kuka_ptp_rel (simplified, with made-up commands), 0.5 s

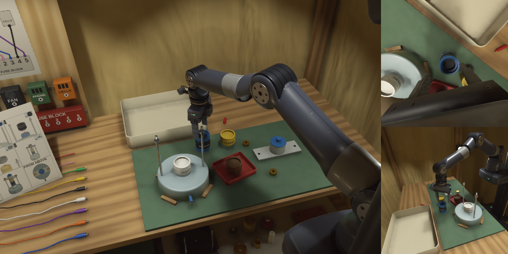R joints -23 74 32 0 75 -29, 665 259 926, 0 0 -100, 79 -62 0, 75. Torso joints 582. Base. Camera -299 498 1761, 75 -16 -64, -24 -97 -5

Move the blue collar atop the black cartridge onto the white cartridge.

PTP_REL {A1 1.01, A2 1.59, A3 -2.29, A4 0.00, A5 0.70, A6 -1.01}
